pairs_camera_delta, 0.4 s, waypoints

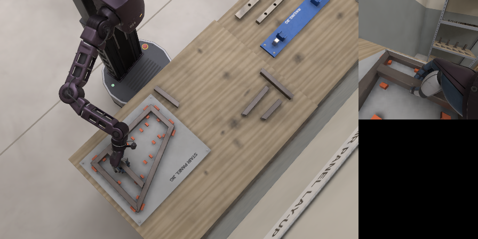R -247 223 1436, 36 57 74, -67 71 -22, 20, tips 12 22 105, 17 54 106, 3 55 105, -10 54 102, -24 53 91. Base. Camera 2347, 0 -25 -97

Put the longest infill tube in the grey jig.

position x=+2 y=-2 z=+7 grip=-15 thumb thumb_x=+0 thumb_y=+21 thumb_z=-6 index index_x=+1 index_y=-11 index_z=-3 middle middle_x=+0 middle_y=-4 middle_z=-1 ring ring_x=+0 ring_y=-3 ring_z=-1 little little_x=+1 little_y=-1 little_z=+0 | base forward=+0 left=+0 turn_left=+0.0
